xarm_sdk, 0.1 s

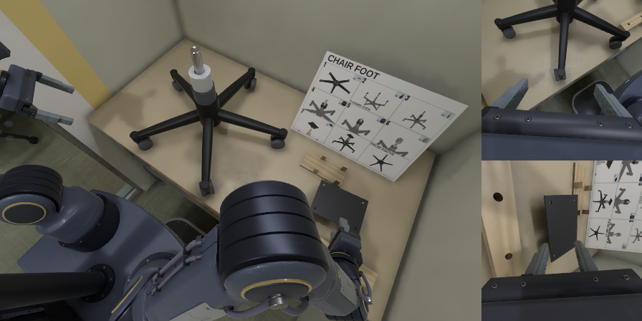R 450 -460 115, 75 9 -66, 65 12 75, 43. L 276 335 285, 49 -37 -79, -60 -80 0, 110. Base. Camera 221 -301 743, 36 27 -89, 57 -82 -2
right.set_servo_cartesian([449.5, -459.7, 115.3, 130.9, 1.9, 98.1])
right.set_gripper_position(334)
left.set_servo_cartesian([275.7, 335.5, 284.9, 179.7, -38.1, -36.8])
left.set_gripper_position(849)
base.move(0.0, 0.0, 0.0)

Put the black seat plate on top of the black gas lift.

right.set_servo_cartesian([453.4, -458.7, 98.4, 131.0, 0.2, 95.7])
left.set_servo_cartesian([275.8, 335.3, 285.0, 179.6, -38.1, -36.7])
base.move(0.0, 0.1, 0.0)
